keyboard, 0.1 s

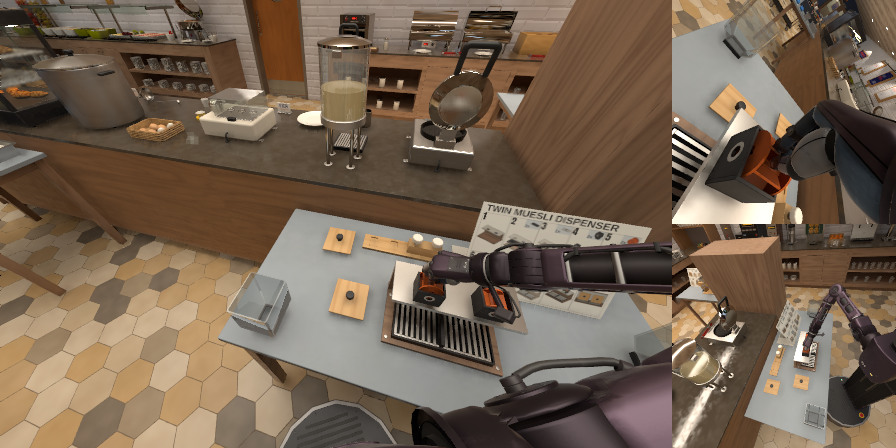R 235 486 282, 1 96 27, -91 -10 40, 0, tips 11 32 104, 19 42 105, 4 44 105, -9 36 47, -18 35 42. Base. Head -14 46. Camera 713, 0 72 70, 100 0 0

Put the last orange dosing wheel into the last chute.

> f4
